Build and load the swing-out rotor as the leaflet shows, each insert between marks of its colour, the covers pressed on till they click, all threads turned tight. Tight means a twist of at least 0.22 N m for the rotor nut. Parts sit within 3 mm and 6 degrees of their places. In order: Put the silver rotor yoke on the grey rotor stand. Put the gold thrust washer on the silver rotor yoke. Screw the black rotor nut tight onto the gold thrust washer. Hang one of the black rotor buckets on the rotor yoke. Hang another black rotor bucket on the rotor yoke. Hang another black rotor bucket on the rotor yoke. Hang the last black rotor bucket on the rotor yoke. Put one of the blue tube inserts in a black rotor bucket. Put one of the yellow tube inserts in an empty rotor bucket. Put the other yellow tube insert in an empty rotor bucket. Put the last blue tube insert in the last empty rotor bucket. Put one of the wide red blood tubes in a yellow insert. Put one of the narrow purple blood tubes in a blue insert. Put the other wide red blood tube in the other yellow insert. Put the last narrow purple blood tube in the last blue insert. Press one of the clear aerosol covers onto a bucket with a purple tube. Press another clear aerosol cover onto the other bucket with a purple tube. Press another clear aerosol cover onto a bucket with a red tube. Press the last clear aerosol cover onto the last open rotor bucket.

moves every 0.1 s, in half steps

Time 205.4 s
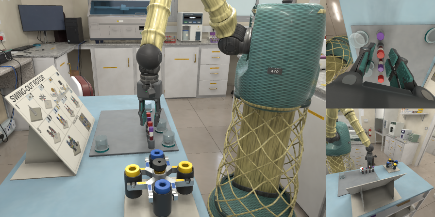C521 R489593457500600500401500517037e517437521

R500518500
hold
R502502501
R502500501500498500463
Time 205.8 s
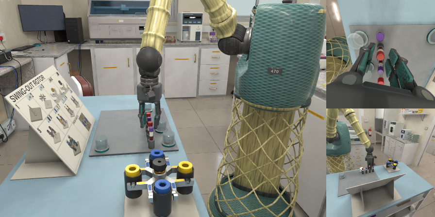C521 R488595458500600500401500517037e516438520

hold
R501498498500500500500
hold
hold
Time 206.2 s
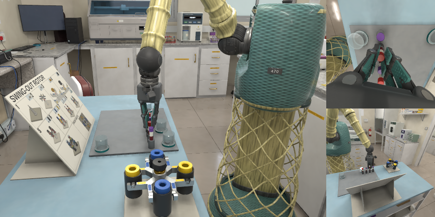C521 R489594457500600500401500516015e516438520

hold
R500484500
R501466498
R503440499e512472539
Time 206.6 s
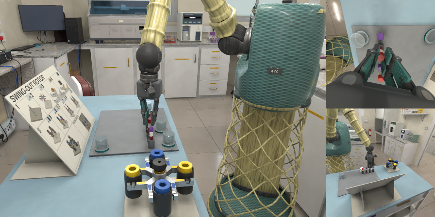C521 R489590457500600500401500516015e517436522

R503418499
R504404493
R506400480
R515414452
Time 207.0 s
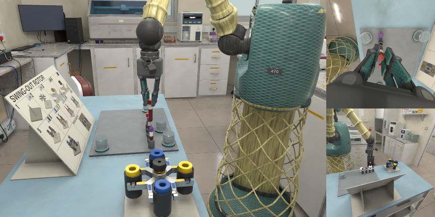C521 R490569455499600499401499516015e523428532

R525434427
R530460409
R534478400
R535492398
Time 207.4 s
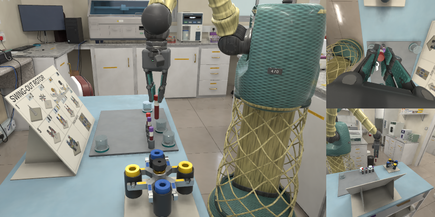C521 R495562438499600501401499516015e529428524

R535498398
R532502399
R534502400
R536502396
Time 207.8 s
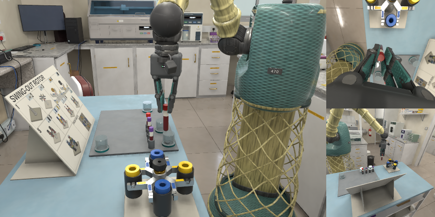C521 R504561413500600501401500516015e533434508

R535502398
R533504397
R532506399
R531508408e514546440
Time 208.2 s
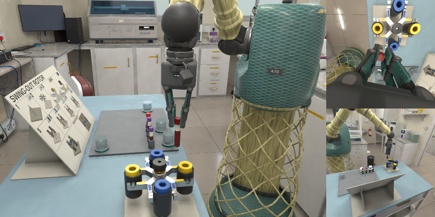C521 R511562391500600501401500516015e538443492

R527508417
R520508439
R514510461
R507506483
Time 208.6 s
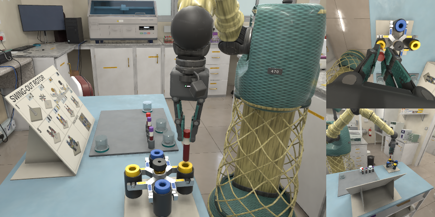C521 R515565379500600500401500516015e541451483

hold
hold
hold
R502506501
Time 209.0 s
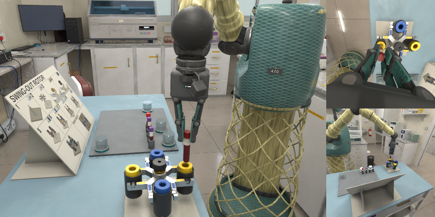C521 R515564379500600500401500516015e541451483

R501514503
R499518504
R499518502
R500520500
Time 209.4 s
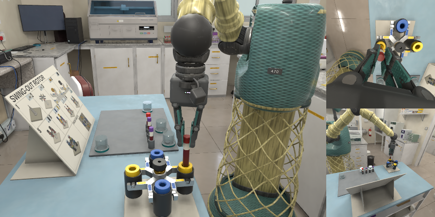C521 R515568380500600500401500516015e540452482

R502522501
R502528501
R501532498
R501532498
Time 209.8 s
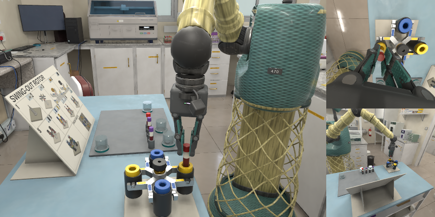C521 R515575380500600500401500516015e540455480

R501530498
R500528500
R500522500
R500516500
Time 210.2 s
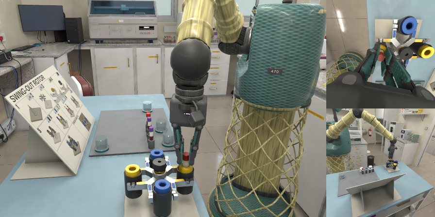C521 R515580380500600500401500516015e539458478

R502512501
R502508501
hold
hold
R500500500500500500512
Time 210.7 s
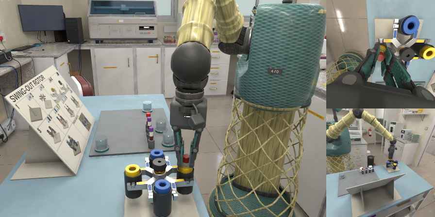C521 R515582380500600500401500516015e539459477

hold
hold
hold
R500492500
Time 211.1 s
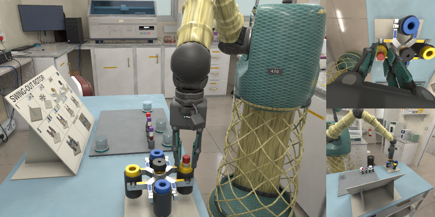C521 R515582380500600500401500516027e539459477

R503476499
R498460511
R489448534
R479454560500500500507
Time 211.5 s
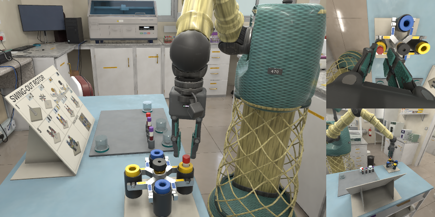C521 R514575383500600500401500516027e539454482

R470470584
R464486599
R463494601
R463498601
